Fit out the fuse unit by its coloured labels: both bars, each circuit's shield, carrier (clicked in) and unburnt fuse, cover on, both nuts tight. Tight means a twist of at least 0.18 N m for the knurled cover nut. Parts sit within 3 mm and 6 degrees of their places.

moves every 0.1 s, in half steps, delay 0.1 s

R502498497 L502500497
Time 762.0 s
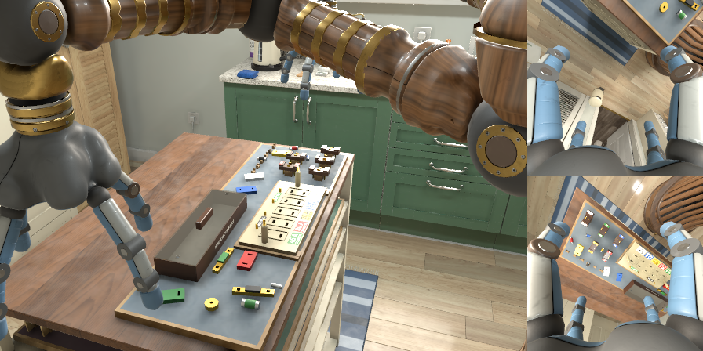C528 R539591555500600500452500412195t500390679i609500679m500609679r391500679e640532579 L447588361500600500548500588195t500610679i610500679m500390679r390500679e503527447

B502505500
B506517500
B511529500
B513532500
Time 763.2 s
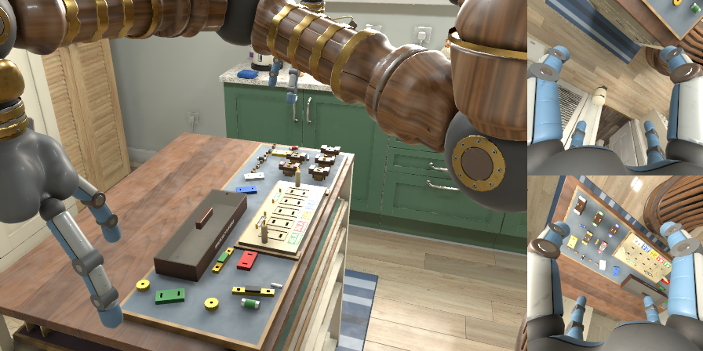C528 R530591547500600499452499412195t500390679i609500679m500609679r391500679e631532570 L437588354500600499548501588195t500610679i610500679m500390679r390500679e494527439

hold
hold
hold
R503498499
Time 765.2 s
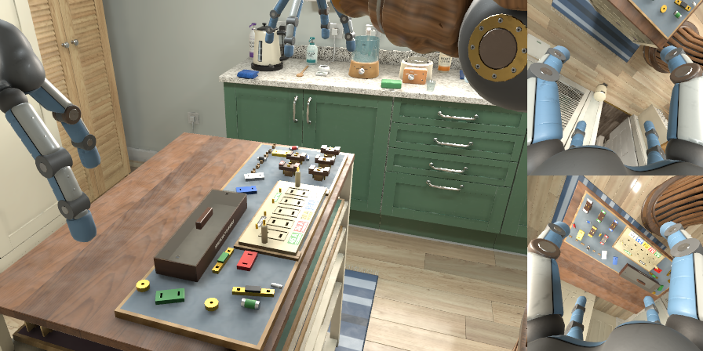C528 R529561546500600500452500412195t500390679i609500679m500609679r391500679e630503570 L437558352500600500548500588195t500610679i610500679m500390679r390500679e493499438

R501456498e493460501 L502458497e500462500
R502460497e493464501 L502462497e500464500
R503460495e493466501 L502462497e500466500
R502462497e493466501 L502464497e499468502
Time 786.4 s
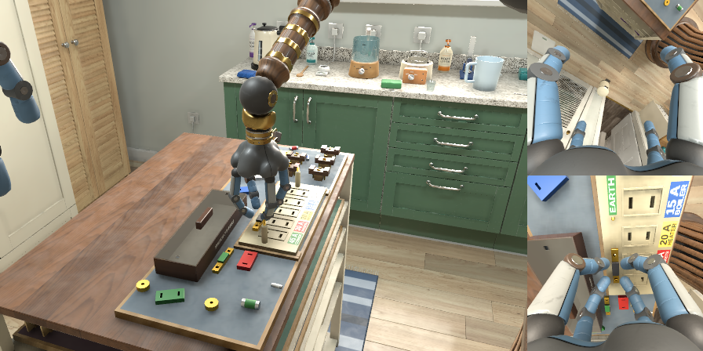C528 R498648490500600500535500406035t500472679i527500679m500527679r473500679e557515550 L429539339500600500548500588195t500610679i610500679m500390679r390500679e482477427

R447458479500582500500e479510484
R433472476500586500500e467520472
R428484473500586500500e462528465
R428492473500584500500e462530462
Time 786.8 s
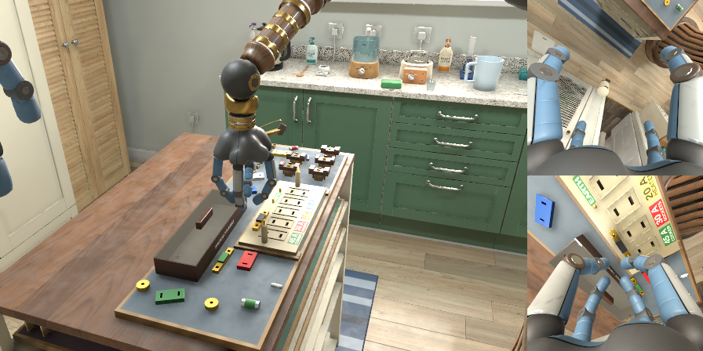C528 R487639487500600500476500403036t500472679i528500679m500528679r472500679e553515548 L429539339500600500548500588195t500610679i610500679m500390679r390500679e482477427

R434498474500578500500e463532460
R445498480499566502500e466528462
R458498485501554503500e472522468
R469500489501540503500e478518474
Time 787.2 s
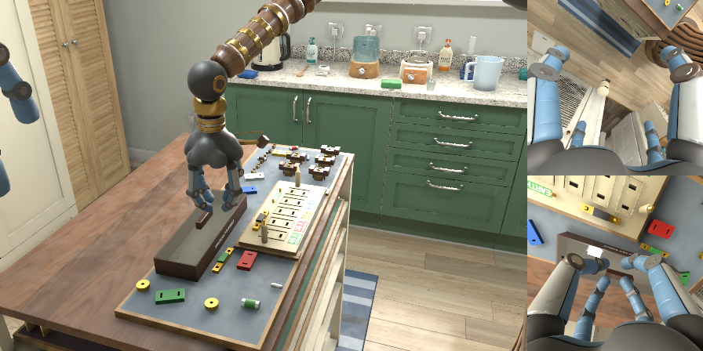C528 R472638482501600500427501432036t500472679i528500679m500528679r472500679e546521540 L429539338500600500548500588195t500610679i610500679m500390679r390500679e482477427

R480502491499528502500e485514482
R487500495499518502500
R492502498500510500500
R497500498500506500500
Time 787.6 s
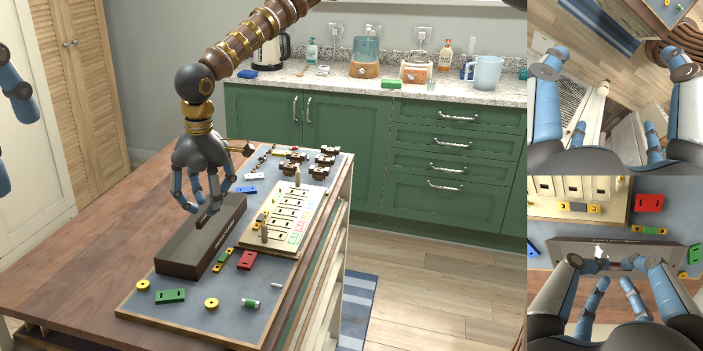C528 R466639480500600500412500452036t500472679i528500679m500528679r472500679e542523536 L429539338500600500548500588195t500610679i610500679m500390679r390500679e482477427

R502502497
R503500499502502501500
hold
hold
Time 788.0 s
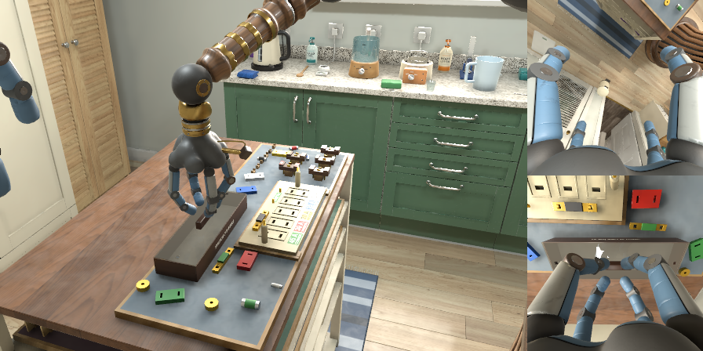C528 R466639480501600500411501454036t500472679i528500679m500528679r472500679e542524535 L429539338500600500548500588195t500610679i610500679m500390679r390500679e482477427

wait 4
R504504498
R504512498
R504522498
R501524498
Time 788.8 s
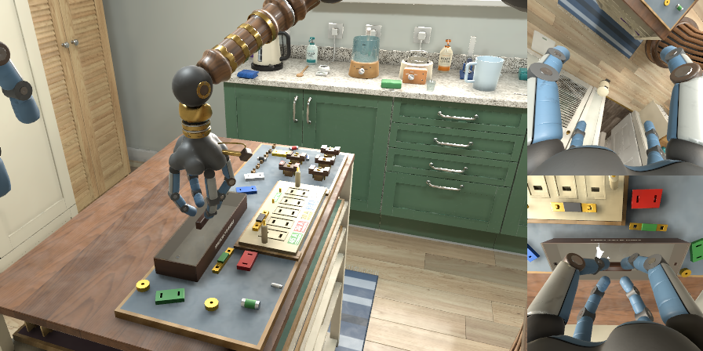C528 R466641479501600500411501454036t500472679i528500679m500528679r472500679e542525535 L429539338500600500548500588195t500610679i610500679m500390679r390500679e482477427

R503522499
R503518499
R503510499499500502500
hold
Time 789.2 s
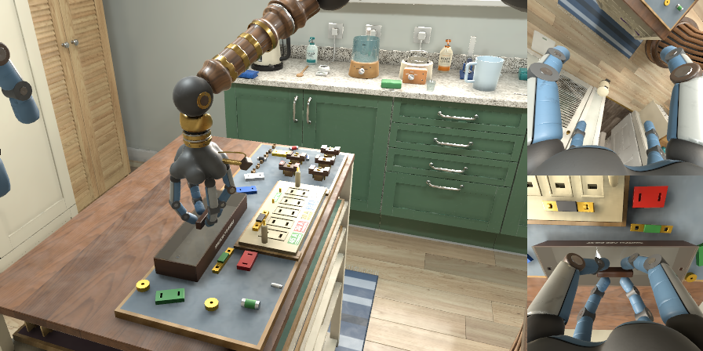C528 R466646479501600500411501454036t500472679i528500679m500528679r472500679e542528534 L429539338500600500548500588195t500610679i610500679m500390679r390500679e482477427

hold
hold
hold
R502498501
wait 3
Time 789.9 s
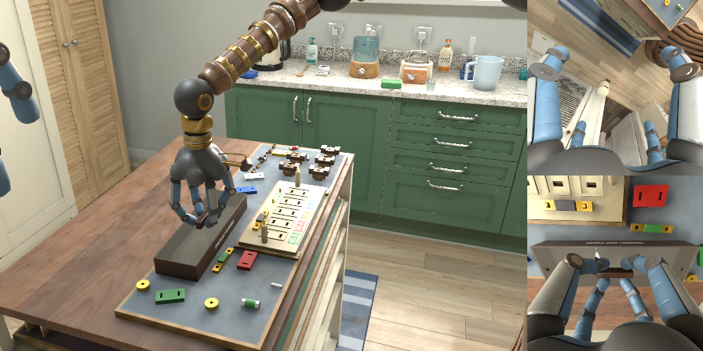C528 R466646479500600500411500454036t500472679i528500679m500528679r472500679e542529534 L429539338500600500548500588195t500610679i610500679m500390679r390500679e482477427

Rt500505500i495500500m500495500r505500500
hold
Rt500505500i495500500r505500500
Rt500505500i495500500m500495500r506500500
Rt500505500i495500500m500495500r506500500
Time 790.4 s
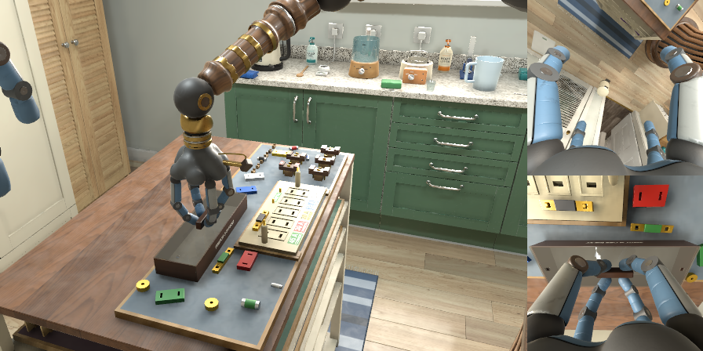C528 R466646479500600500411500454026t500477679i523500679m500523679r477500679e542529534 L429539338500600500548500588195t500610679i610500679m500390679r390500679e482477427

Rt500500499i495500500m500495500r501500500
Rt500503498i495500497m501495497r506500497
Rt500509495i487500493m501487493r514499492
Rt500515492i481501488m501481488r522499487
Rt500515492i479501488m501479488r522499487
